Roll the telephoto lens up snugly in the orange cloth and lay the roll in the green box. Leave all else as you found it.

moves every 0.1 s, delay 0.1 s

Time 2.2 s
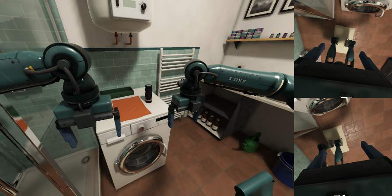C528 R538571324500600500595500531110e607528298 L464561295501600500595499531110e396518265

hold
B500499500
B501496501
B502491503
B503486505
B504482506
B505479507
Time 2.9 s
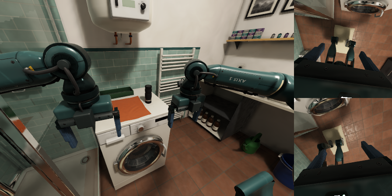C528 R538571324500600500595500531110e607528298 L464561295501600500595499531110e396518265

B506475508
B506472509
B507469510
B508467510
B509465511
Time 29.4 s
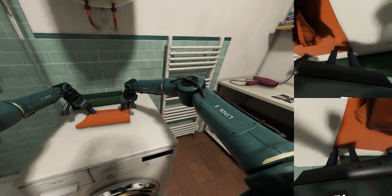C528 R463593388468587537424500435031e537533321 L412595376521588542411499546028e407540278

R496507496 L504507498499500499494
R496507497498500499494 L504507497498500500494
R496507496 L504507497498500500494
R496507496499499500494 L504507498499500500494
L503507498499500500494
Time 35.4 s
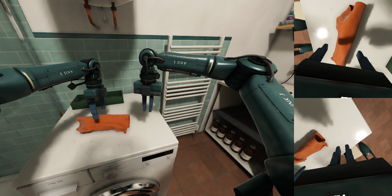C528 R502563336498600490597500474016e572518316 L444574344503599485489515598092e418520279

R504498498 L505500504500496501500
L501500501
hold
R500500501
hold
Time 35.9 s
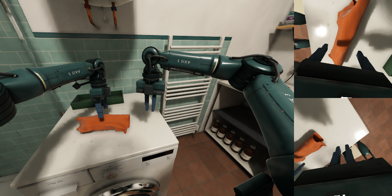C528 R504562335498600490597499474016e575517315 L446574345502599485483515597092e423522281

R500500500 L498500500 B500500499
L497500499500499500500 B500500497
L495500498 B500500495
L494500497500499500500 B500500493
L493500497500498500500 B500500492
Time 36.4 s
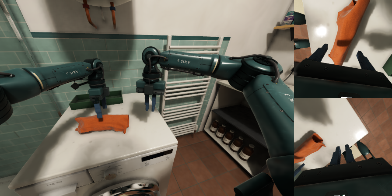C528 R504562335498599490597499474016e574517315 L444574344503599485482515597092e422521280

L492500497 B500500491
L490500496500498500500 B499501490
L488500495500497500500 B499501488
L487500494500497500500 B499500486
L487500494500497500500 B500500485
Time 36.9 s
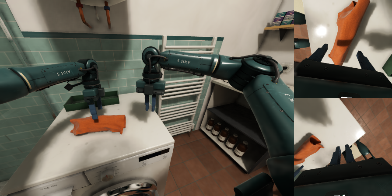C528 R504562335498600490597499474016e574517315 L439574342503599485477515596092e417521278

L487500493500497500500 B500500484
L484500492500496500500 B500501483
L483500491500496500500 B499501481
L483500491500496500500 B499501480
L483500490500496500500e485494489 B499500479
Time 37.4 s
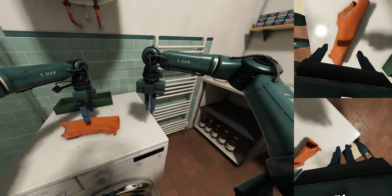C528 R504562335498599490597499474016e574517315 L431574338504599486471515595092e408519274

L482500489500496500500 B500500479
L481499489500495500500 B500500478
L480500488500495500500 B499501477
L480500487500495500500 B499501476
L481500486500495500500 B499501476
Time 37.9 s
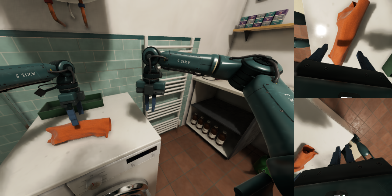C528 R504562335498599490597499474016e574517315 L421574332505599486463515592092e399517267

L481500487500495500500 B499500475
L480500486500495500500 B499500475
L481500485500495500500 B500501475
L480500484499495500500 B500501475
L480500484499495500500 B499501474
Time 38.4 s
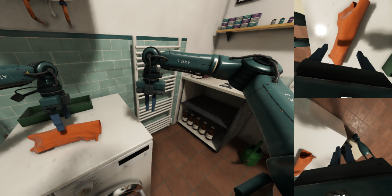C528 R504562335498599490597500474016e574517316 L411574325507599487455515588092e390517258

L482499484500495500500 B499501475
L483500484500495500500 B499501475
L482501484500495500500 B499500475
L482500483500495500500e488498481 B499500476
L484499483500495500500 B500501477
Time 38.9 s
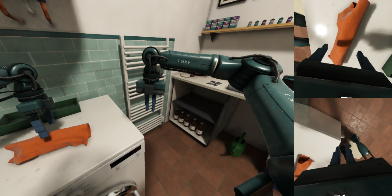C528 R504562335498599490597499474016e574517315 L401574316508599488447515583092e383517249

L485500484500495500500 B500501477
L485501485500496500500 B499501477
L486500485500496500500 B499500478
L487500484500496500500 B499500480
L487500485499496500500 B500500481
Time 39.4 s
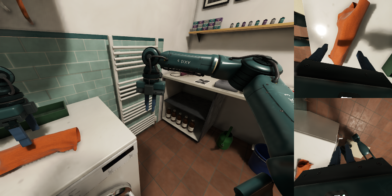C528 R504562335498600490597500474016e574518315 L393574308509599489440515579092e377518240

L488500486499496500500 B500501481
L489500487500496500500 B499501482
L491500488500497500500 B499501484
L491500488500497500500 B499500485
L492500490500497500500 B500500486
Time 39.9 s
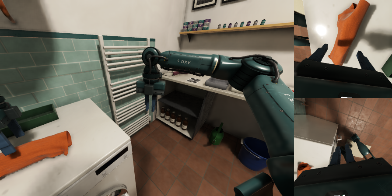C528 R504562335498600490597500474016e574518315 L388574301510599489435515575092e374520232

L493500490500497500500 B500500488
L494500491 B500500489
L495501492500499500500 B500500491
L496500494500499500500 B500500492
L496500496500498500500 B500501494
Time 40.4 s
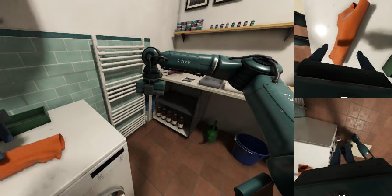C528 R504562335498599490597499474016e574517315 L384574296510599489432515572092e372521227

L497500496 B499501495
B499500497
hold
L500500500
hold
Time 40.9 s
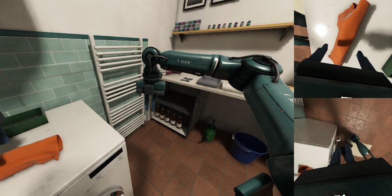C528 R504562335498599490597499474016e574517315 L383574294510599490431515571092e371522225

hold
hold
L503504501500502500500
L505510502500504500500
L506518502500505501500
L506524500501504501500
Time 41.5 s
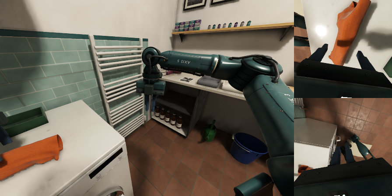C528 R504562335498600490597499474016e575517315 L384576295510599489433515573092e371522226

L504527498
L503526498
L502519499
L501512499500500500467
L500505499
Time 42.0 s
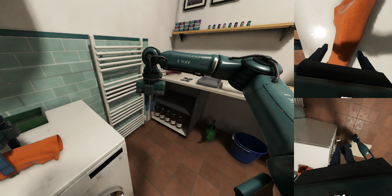C528 R504562335498599490597499474016e575517315 L386589294509599490436514575092e370526226

hold
hold
hold
hold
hold
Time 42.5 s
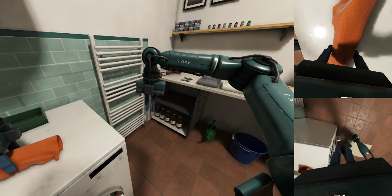C528 R504562335498599490597499474016e575517315 L386590294509599490436514575064e370527226

hold
L499495501
L496489502
L489480507502499502500
L480474512504499504500
L470470518506498506500e504488503
L461472523508497508500e505487505
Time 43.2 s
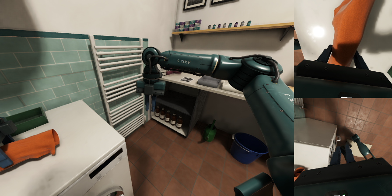C528 R504562335498599490597499474016e575517315 L382583296506599492435510575064e370525226

L456474526510496510500
L454477527510496511500
L455482527510497510500
L455488527509497509500
L454494526509497509500
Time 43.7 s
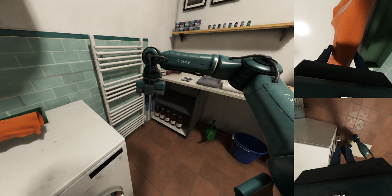C528 R504562335498600490597499474016e575517315 L359572310490599508430487571064e373521230

L454498526508497509500
L454499526508497509500
L455499527508497508500
L456498526508497508500
L459498524508498508500
